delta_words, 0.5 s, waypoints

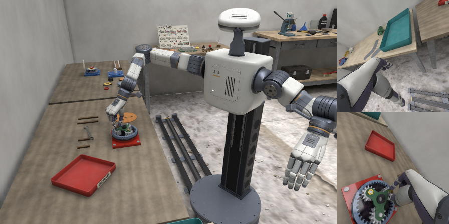R -266 623 1130, -1 100 0, -69 0 -72, 2, tips 15 35 124, 16 58 125, 7 45 63, -10 43 56, -22 42 51. L 391 518 622, 0 100 0, 72 0 69, 96, tips 15 12 123, 21 -106 124, 4 -106 125, -13 -107 122, -28 -104 102. Base. Camera 705, 0 44 90, 100 1 0

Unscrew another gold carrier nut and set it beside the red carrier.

R left 1 up 5 away 1 tipaway 0 close 1t501512496i502489496m500500500r500499500l501499500 L away 1 tipaway 0 B500500500
